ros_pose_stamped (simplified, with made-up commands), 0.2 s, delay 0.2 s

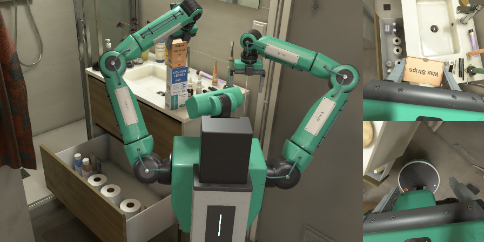R 368 -129 776, 0 0 -100, 0 -100 0, 110. L 500 164 910, 48 26 -84, 49 -87 1, 69. Camera -1128 129 1424, 88 0 -48, 2 -100 3
right_pose: {position: {x: 0.3676, y: -0.1288, z: 0.7757}, orientation: {x: 1.000, y: 0.000, z: -0.001, w: 0.000}}
right_gripper: {position: 0.1100}
left_pose: {position: {x: 0.5002, y: 0.1636, z: 0.9103}, orientation: {x: -0.927, y: -0.244, z: -0.275, w: 0.069}}
left_gripper: {position: 0.0686}

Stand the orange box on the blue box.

right_pose: {position: {x: 0.3675, y: -0.1290, z: 0.7757}, orientation: {x: 1.000, y: 0.000, z: -0.001, w: 0.000}}
left_pose: {position: {x: 0.5002, y: 0.1630, z: 0.9049}, orientation: {x: -0.928, y: -0.244, z: -0.275, w: 0.069}}
left_gripper: {position: 0.0657}
